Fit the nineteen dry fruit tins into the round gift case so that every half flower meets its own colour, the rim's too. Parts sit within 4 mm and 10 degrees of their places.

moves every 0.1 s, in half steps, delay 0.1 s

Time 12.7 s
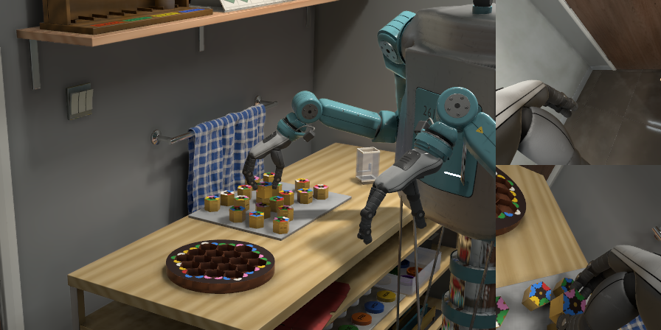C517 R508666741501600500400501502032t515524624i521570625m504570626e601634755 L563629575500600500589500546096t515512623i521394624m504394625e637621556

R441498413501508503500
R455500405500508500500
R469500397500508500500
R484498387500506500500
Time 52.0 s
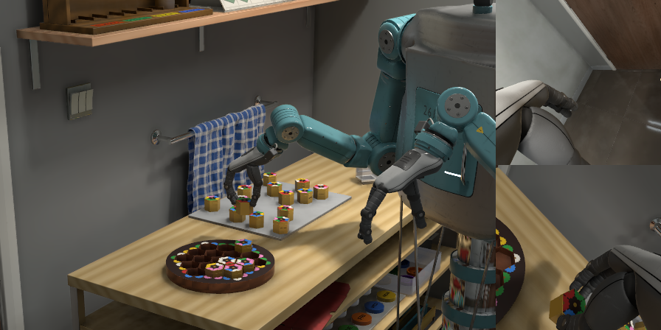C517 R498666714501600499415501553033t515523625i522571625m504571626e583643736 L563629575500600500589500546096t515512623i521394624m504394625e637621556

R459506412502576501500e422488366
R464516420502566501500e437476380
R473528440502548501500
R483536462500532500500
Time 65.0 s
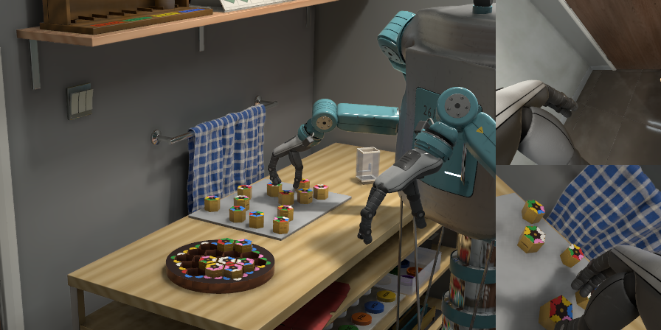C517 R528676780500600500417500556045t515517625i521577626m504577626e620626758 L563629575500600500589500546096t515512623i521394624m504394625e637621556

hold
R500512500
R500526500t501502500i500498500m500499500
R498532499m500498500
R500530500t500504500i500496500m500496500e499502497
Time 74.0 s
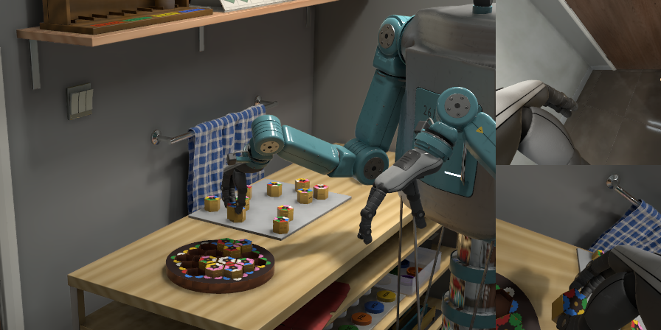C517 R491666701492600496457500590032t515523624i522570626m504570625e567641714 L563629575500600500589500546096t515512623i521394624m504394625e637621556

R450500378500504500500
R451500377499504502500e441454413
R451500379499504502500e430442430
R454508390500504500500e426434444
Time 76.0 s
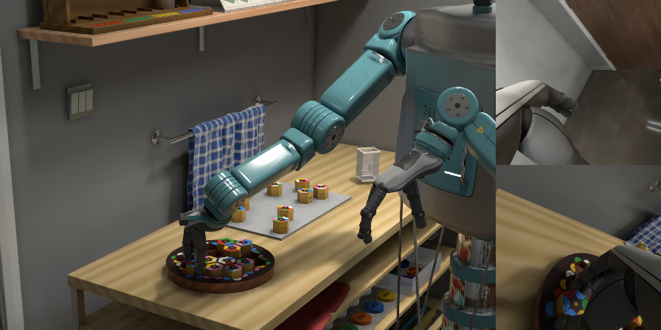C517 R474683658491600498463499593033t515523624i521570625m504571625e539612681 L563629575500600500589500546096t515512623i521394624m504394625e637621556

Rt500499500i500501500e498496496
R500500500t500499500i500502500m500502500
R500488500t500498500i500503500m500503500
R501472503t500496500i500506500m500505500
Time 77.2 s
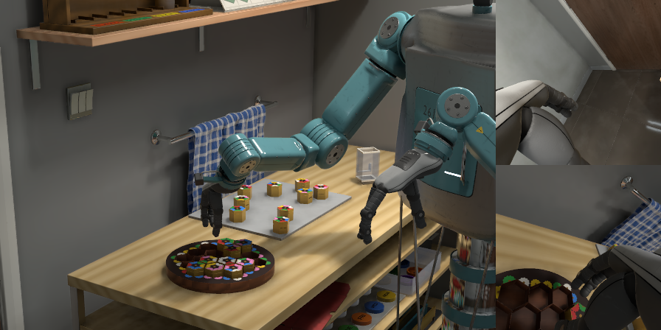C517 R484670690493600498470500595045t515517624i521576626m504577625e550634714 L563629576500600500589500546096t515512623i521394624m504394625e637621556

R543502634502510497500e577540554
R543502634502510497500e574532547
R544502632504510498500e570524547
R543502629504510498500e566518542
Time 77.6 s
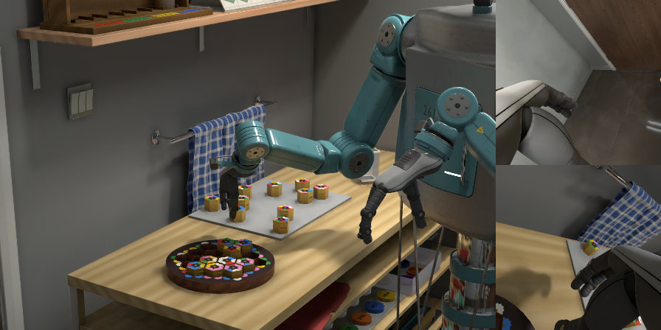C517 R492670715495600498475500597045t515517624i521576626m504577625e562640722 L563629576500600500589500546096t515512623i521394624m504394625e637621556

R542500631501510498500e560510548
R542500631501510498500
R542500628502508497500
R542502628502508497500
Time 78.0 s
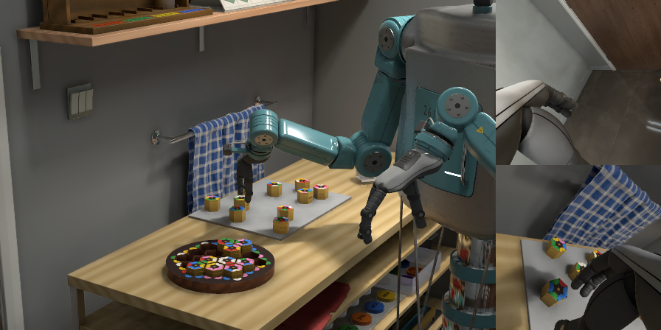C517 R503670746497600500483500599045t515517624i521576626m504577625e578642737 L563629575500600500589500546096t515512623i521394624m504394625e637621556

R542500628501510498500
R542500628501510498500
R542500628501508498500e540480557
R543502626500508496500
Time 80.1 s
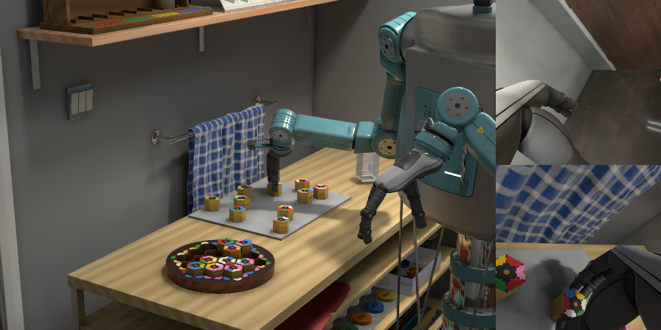C517 R520684798500600500495500600035t515521624i521571626m504572625e592636754 L563629575500600500589500546096t515512623i521394624m504394625e637621556

Rm500495500
R500500500t500504499i499496499m501500500
R500490500t501513498i499491498m500499499e504496509
R500478500t502520496i499487497m500497499
R500456500t502521495i500486496m500495498
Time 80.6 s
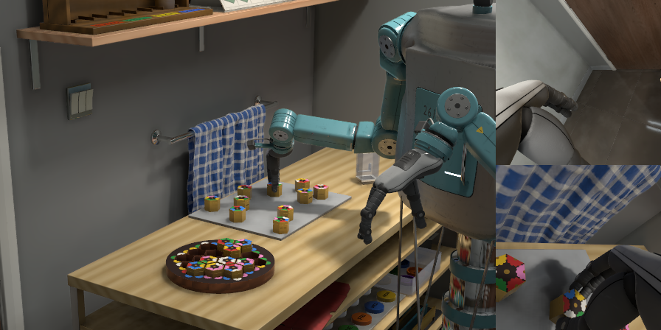C517 R520682798500600500495500600033t515522624i521569625m504571625e593636755 L563629575500600500589500546096t515512623i521394624m504394625e637621556

R499440497500498500500m500494498
R494434487500492500500i500485496
R488442469500482500500
R478460440500468500500t502520495
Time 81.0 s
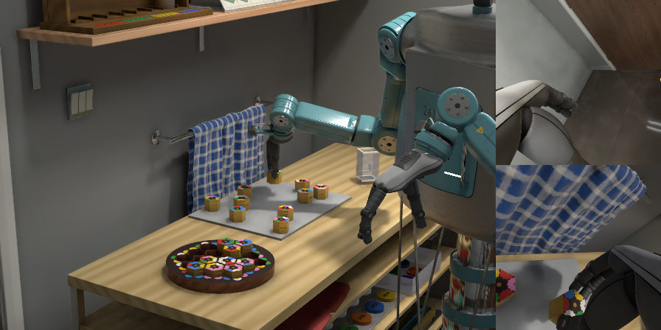C517 R519670796500600500491500600032t515523624i522569625m504570625e593635757 L563629575500600500589500546096t515512623i521394624m504394625e637621556

R467478415500456500500e510496503
R460492396500446500500e510496503
R457498385500438500500e502498504
R456500380498436499500e495498504
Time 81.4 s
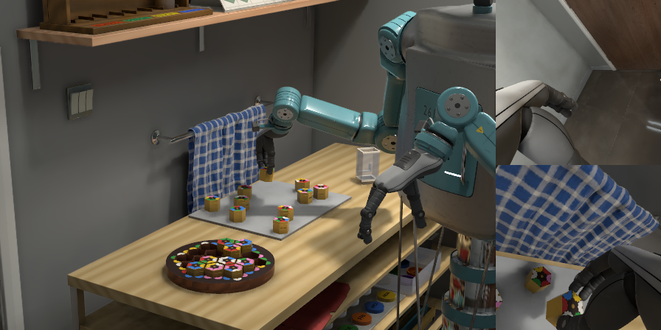C517 R513666780500600501463499593032t515523624i522569625m504570625e595634757 L563629575500600500589500546096t515512623i521394624m504394625e637621556

R454500379498436499500e484496507
R451498379497434501500
R452500378497434501500
R452500378499434502500
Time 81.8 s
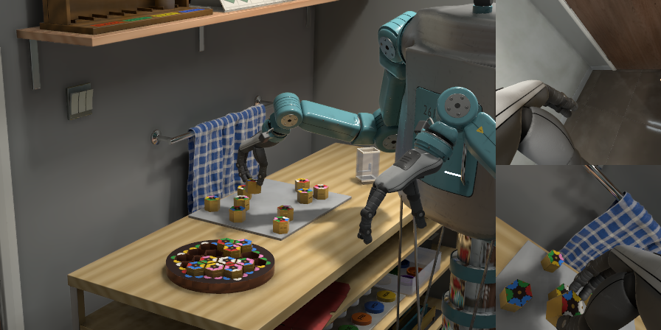C517 R504666755500600501425500566032t515523624i522569625m504570625e591633758 L563629575500600500589500546096t515512623i521394624m504394625e637621556

R451500379499436502500
R453498380497436501500
R452498378498434499500
R452500378500434500500
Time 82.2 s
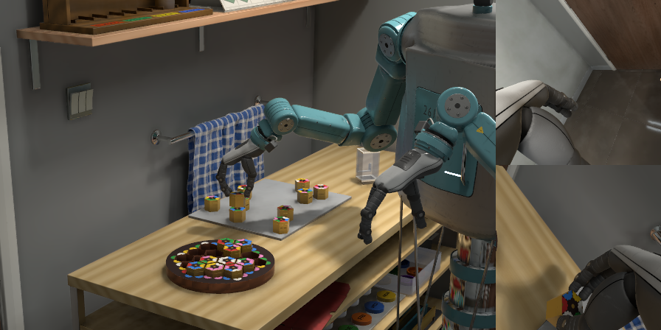C517 R494666729500600501403500524032t515523624i522569625m504570625e581633758 L563629575500600500589500546096t515512623i521394624m504394625e637621556

R451500379497434501500
R451498379497436501500
R451498379497436501500
R451498379497434501500
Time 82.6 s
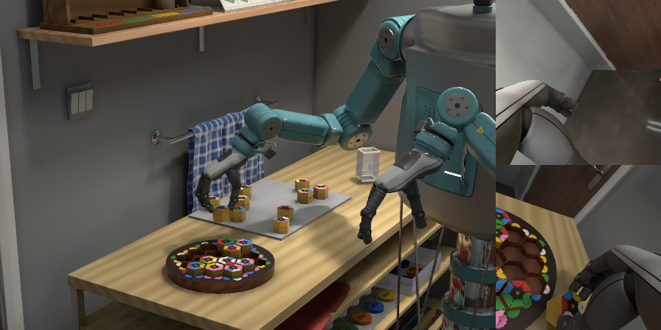C517 R485667703500600501403501477032t515523624i522569625m504570625e564631753 L563629575500600500589500546096t515512623i521394624m504394625e637621556

R452500382497436501500
R455506389499442502500
R460516403499448502500
R469528428497460501500
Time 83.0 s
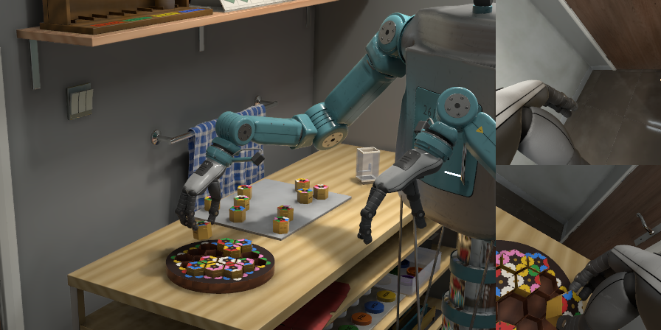C517 R475667679500600501423501436032t515523624i522569625m504570625e547627741 L563629575500600500589500546096t515512623i521394624m504394625e637621556

R480534453497474501500
R490524478
R497508493
R498500499500500500500
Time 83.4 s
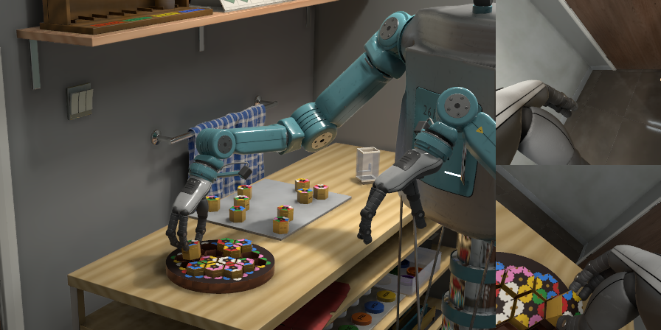C517 R471673668500600500438500421032t515523624i522569625m504570625e541625731 L563629575500600500589500546096t515512623i521394624m504394625e637621556

hold
hold
R503500499505504515500
R504502498512506526500
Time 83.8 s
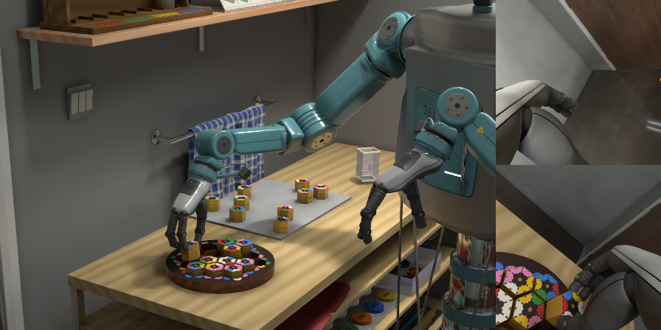C517 R470673667499600500438500421032t515523624i522569625m504570625e541626731 L563629575500600500589500546096t515512623i521394624m504394625e637621556

R504508498509506520500
R501516498
R500526500501500503500
R500528500
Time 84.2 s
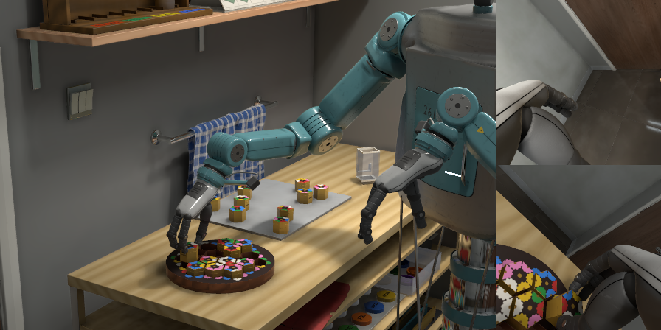C517 R471676667488599506436496424032t515523624i522569625m504570625e544628732 L563629575500600500589500546096t515512623i521394624m504394625e637621556

R500526500
R500524500t502515496i499489497m501496499
R500518500t501505499i499496499m500499500
R500510500t500499500i500501500m500501500
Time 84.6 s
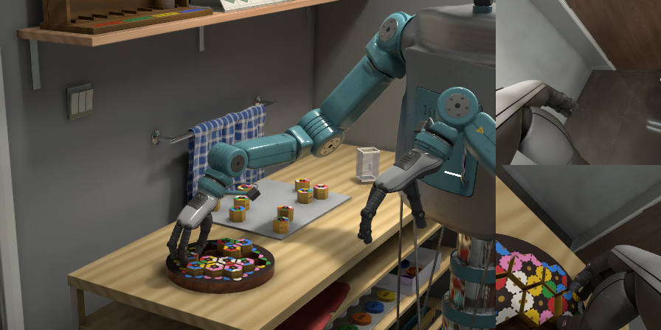C517 R470681667487599506436496423032t515523624i522569625m504570625e545629731 L563629575500600500589500546096t515512623i521394624m504394625e637621556

R500504500t500499500
R500500500t500498500i500502500m500502500
R500490500t500498500i500502500m500503500
R501474503t500496500i500506500m500505500
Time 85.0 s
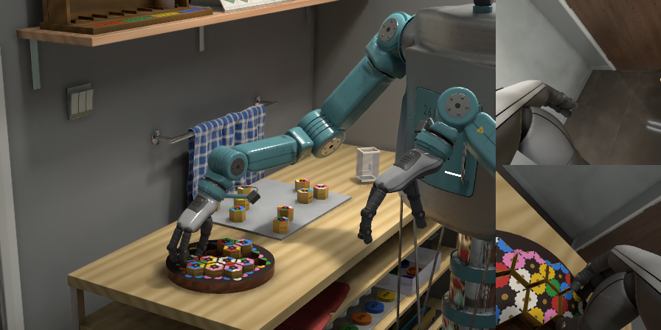C517 R471682667487599506436496423037t515520624i522571625m504572625e545629731 L563629575500600500589500546096t515512623i521394624m504394625e637621556

R501460517
R502456536499502497500t500498500
R505460566i499501500
R507468593499502495500
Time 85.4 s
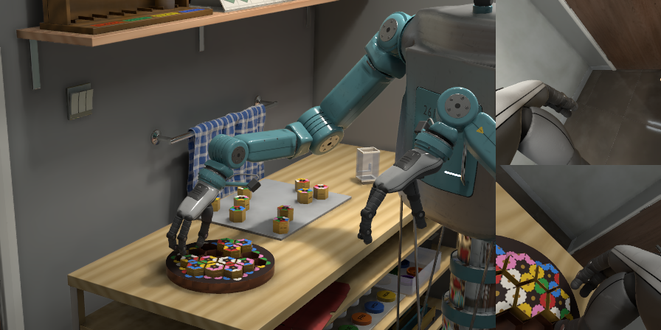C517 R471674672488599506435496424045t515517624i522577626m504576625e545627738 L563629575500600500589500546096t515512623i521394624m504394625e637621556

R509480613499504495500
R509492625499504495500
R510500630498504496500
R509500632496504495500
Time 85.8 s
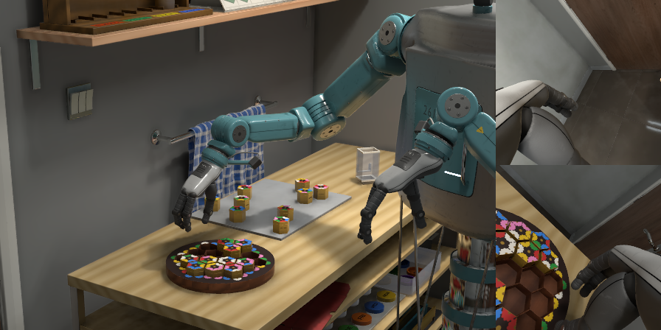C517 R473670697491599505434498425045t515517624i521576626m504576625e551621758 L563629575500600500589500546096t515512623i521394624m504394625e637621556

R509500632497504493500
R507500631499504495500e533460565
R509502632499506495500e533464553
R510502630499506495500
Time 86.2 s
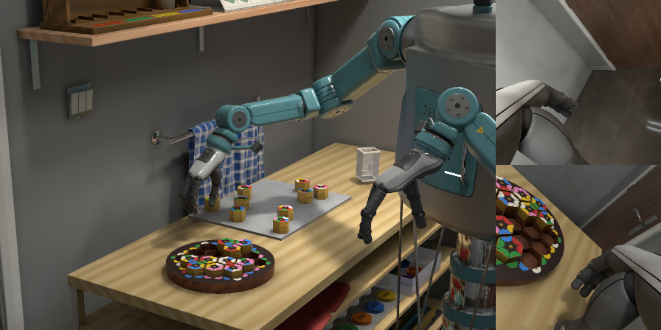C517 R475670725495600503431498427045t515517624i521576626m504577625e558612772 L563629575500600500589500546096t515512623i521394624m504394625e637621556

R509500632498504496500
R508502629498504496500
R507508619499504495500
R508516603499504495500
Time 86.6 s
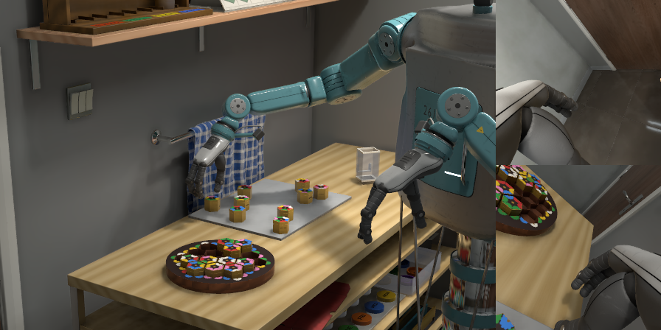C517 R477670749497600501429499430045t515517624i521576626m504577625e562607777 L563629575500600500589500546096t515512623i521394624m504394625e637621556

R506524576
R505530550
R502520524
R500508507501500498500
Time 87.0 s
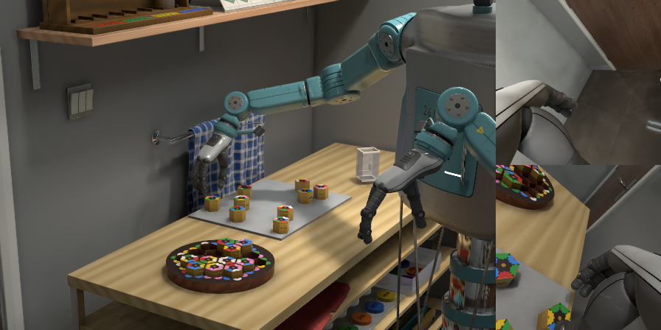C517 R479675766499600500428499431045t515517624i521576626m504576625e562608776 L563629575500600500589500546096t515512623i521394624m504394625e637621556

hold
hold
R501512498
R501526498t500502500i500498500m500498500
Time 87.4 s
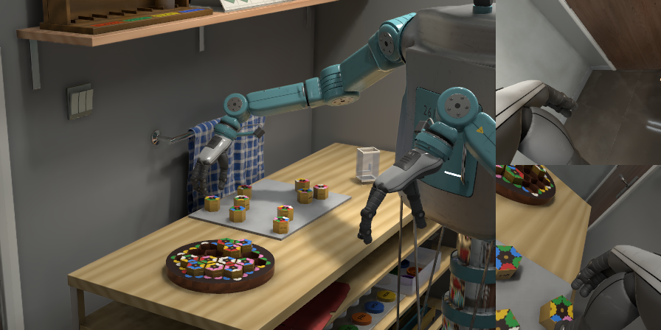C517 R479676767500600500428500431045t515517624i521576626m504577625e561609776 L563629575500600500589500546096t515512623i521394624m504394625e637621556

R501532498t501505499i500497499m500499500
R500530500t500502500i500498500m500499500
R500524500t500504500i500495500m500496500
R500514500
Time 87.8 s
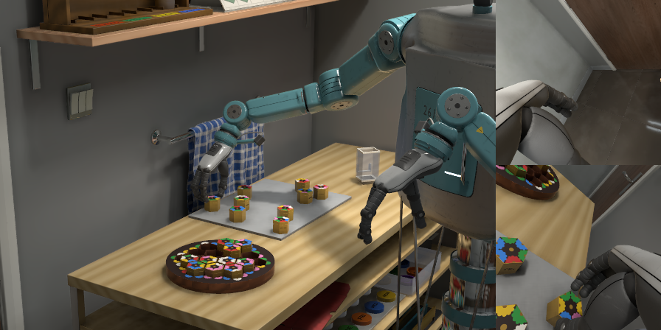C517 R479682767500600500428500431040t515520624i521574625m504575625e560612773 L563629575500600500589500546096t515512623i521394624m504394625e637621556

R500506500t500504500i500495500m500496500
Rt500499500i501500500m500496500
Rm500496500
R500500500t500503499i500497499m501500500
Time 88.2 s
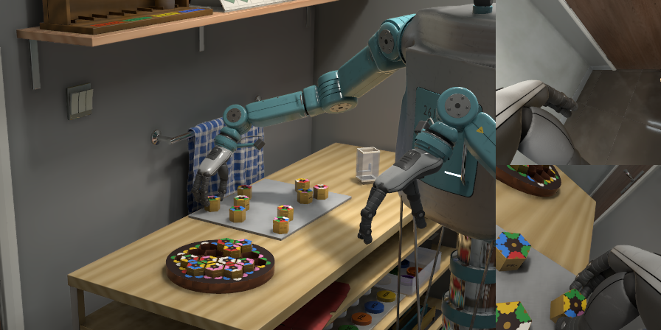C517 R479684767500600500428500431036t515520624i521571625m504571625e559612772 L563629575500600500589500546096t515512623i521394624m504394625e637621556

R500490500t501513498i499492498m500499499
R500476500t502520496i499488497m500497499
R500456500t502520495i499488497m500495498
R501440498i499487497m500494498
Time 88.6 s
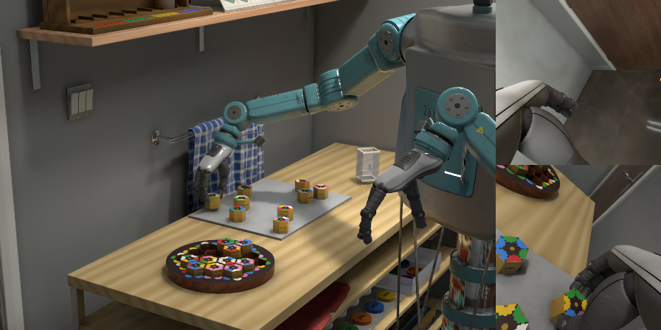C517 R479679767500600500428500431032t515523624i521570625m504571625e561610775 L563629575500600500589500546096t515512623i521394624m504394625e637621556

R510436487500490500500t501518496i500486497
R525442471500478500500i500486497
R542460446500458500500
R558478423498442499500
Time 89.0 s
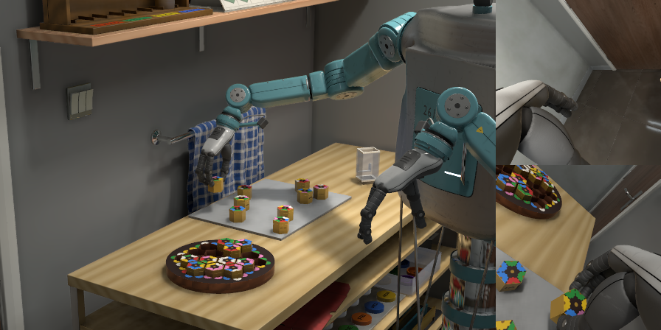C517 R482668763500600501436500423032t515523624i522569625m504571625e564606779 L563629575500600500589500546096t515512623i521394624m504394625e637621556

R565490404498428499500e502496504
R569498390498418499500e486498496
R563500384498414499500e469502486
R556500380498414499500
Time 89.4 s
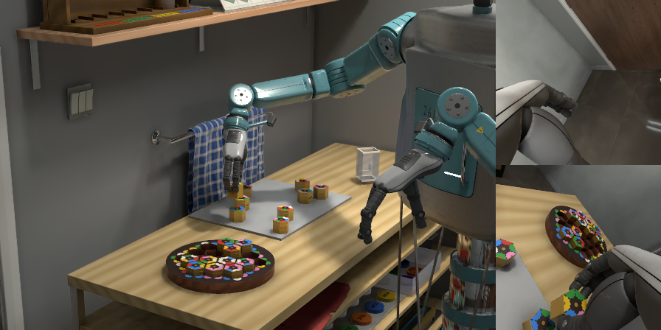C517 R496666742500600501485501401032t514523624i522569625m504571625e565605780 L563629575500600500589500546096t515512623i521394624m504394625e637621556

R547500376498414499500
R539500374498414499500
R530500373498414499500
R524498372500416500500
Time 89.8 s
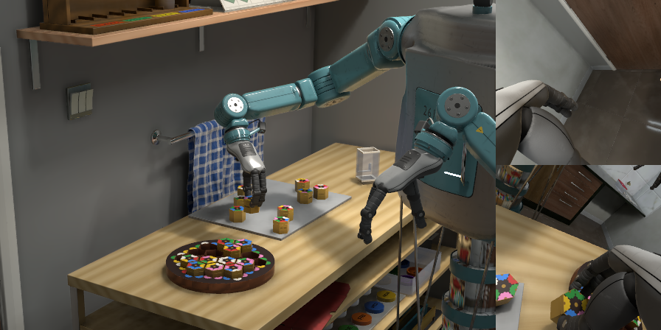C517 R506667712500600500553500415032t514523624i522569625m504571625e550611767 L563629575500600500589500546096t515512623i521394624m504394625e637621556

R515498367499416502500
R508500367498416499500
R501508374498422499500e430502360
R495518389500434500500e438480374
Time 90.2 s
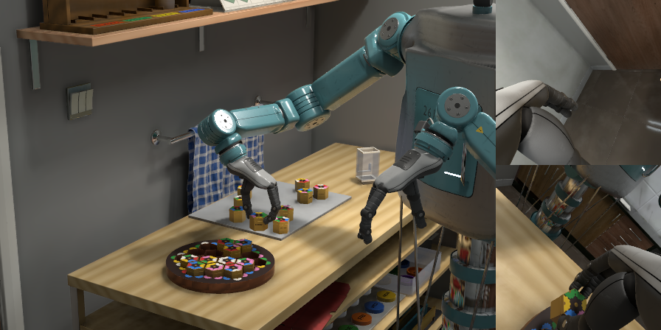C517 R509667685501600500592499461032t514523624i522569625m504571625e534617739 L563629575500600500589500546096t515512623i521394624m504394625e637621556

R493528419499452502500t503519496e461482399
R494534448499468502500
R497524475499484502500
hold
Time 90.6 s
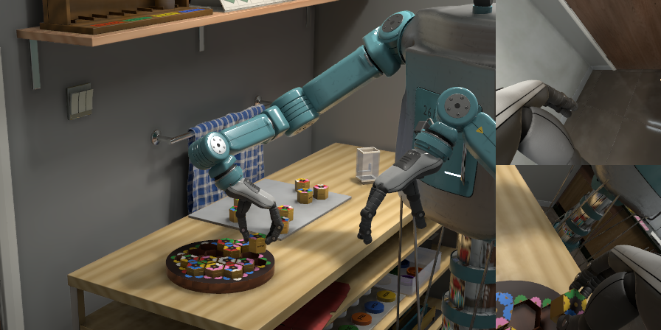C517 R507673672500600500599500485032t515523624i522569625m504570625e529614724 L563629575500600500589500546096t515512623i521394624m504394625e637621556

R500500500
hold
hold
R502510501499502502500
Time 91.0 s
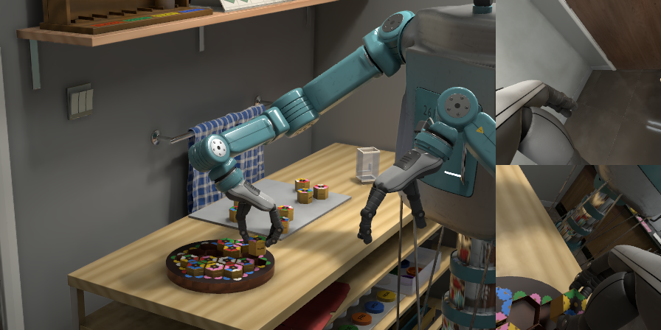C517 R507673672500600500599500486032t515523624i522569625m504570625e529614722 L563629575500600500589500546096t515512623i521394624m504394625e637621556

R501522503
R501528503499502502500
R500530500
R501530498
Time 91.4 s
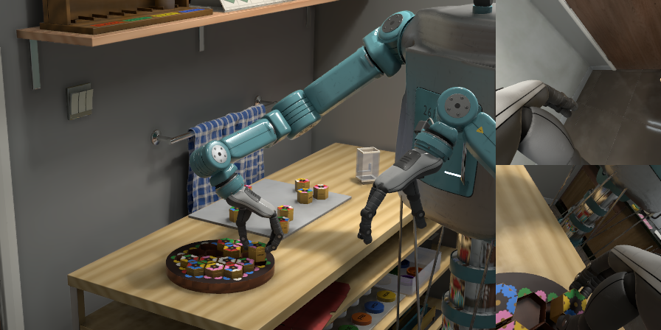C517 R507679673499600499599501485032t515523624i522569625m504570625e530616722 L563629575500600500589500546096t515512623i521394624m504394625e637621556

R500528500t501514496i499490497m500496499
R500520500t500505499i500497499m500499500
R500512500t500499500i500501500m500501500
Rt500499500i500501500m500501500
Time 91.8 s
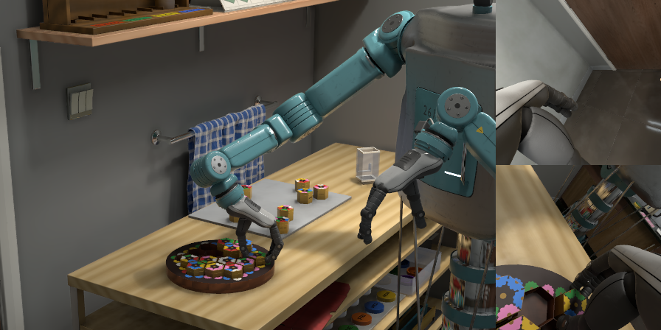C517 R507683672499600499599501485034t515522624i521570625m504571625e531617720 L563629575500600500589500546096t515512623i521394624m504394625e637621556

R500500500t500498500i500502500m500502500
R500488500t500498500i500502500m500503500
R501472503t500495500i500505500m500505500
R497456512500510500500t500496500m500503500
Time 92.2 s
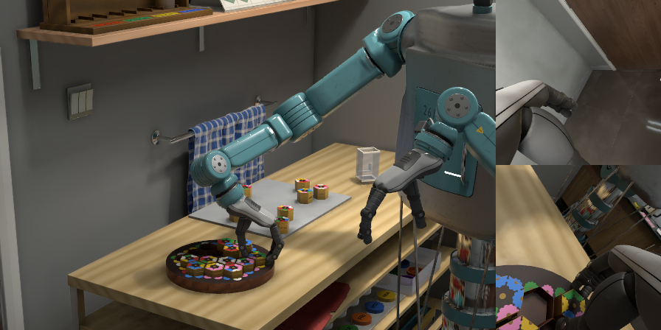C517 R507681673499600499599501485040t515519624i521573625m504574625e531616721 L563629575500600500589500546096t515512623i521394624m504394625e637621556

R495448527500524500500t500498500
R492454549498544499500
R489464568499562497500
R486480585499576497500
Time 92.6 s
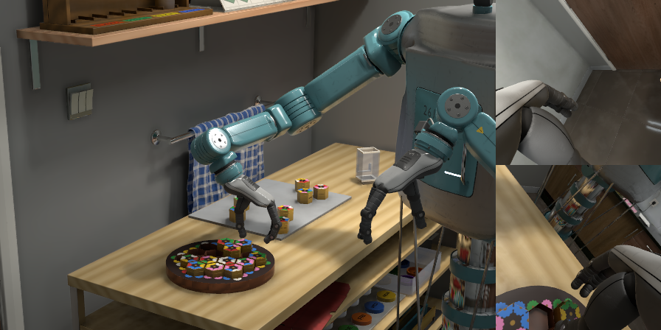C517 R506671682499600499590501456045t515517624i521576625m504576625e533615738 L563629575500600500589500546096t515512623i521394624m504394625e637621556

R485494594499586497500
R485500598499590497500m500501500e558472624
R485500598498590499500
R482500599500588500500
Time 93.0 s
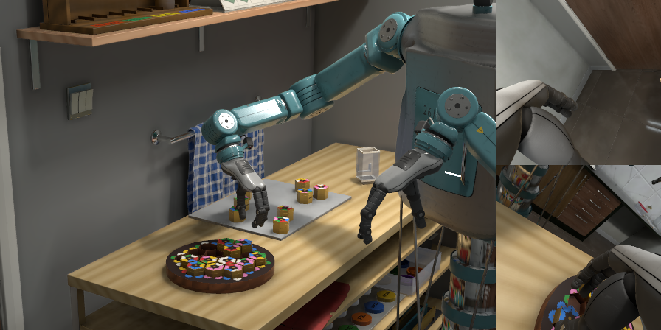C517 R503670702499600499545500411045t515517624i521576625m504577625e545610763 L563629575500600500589500546096t515512623i521394624m504394625e637621556

R483500597498586499500
R486500589498580499500
R488502582500574500500e534416563
R489502573500566500500e520412547
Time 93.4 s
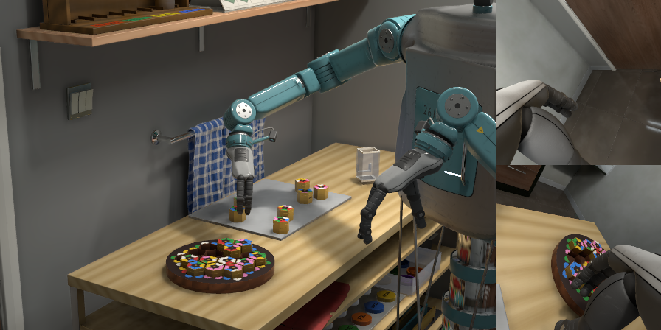C517 R500670722500600499487499401045t515517624i521576625m504577625e556595780 L563629575500600500589500546096t515512623i521394624m504394625e637621556

R489502564500560500500e520432533
R491502558500554500500e537474524
R493504561499554502500e552502522
R492512572499562502500e556510520
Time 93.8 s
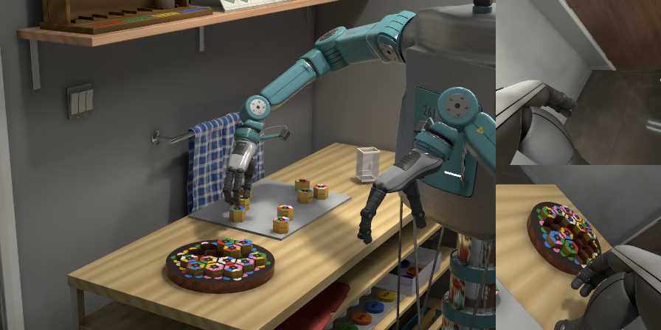C517 R497670734499600499447498415045t515517624i521576625m504577625e563587786 L563629575500600500589500546096t515512623i521394624m504394625e637621556

R489518573500564500500e545502515
R492526556500550500500e519498507
R494528536500532500500
R497520517500516500500
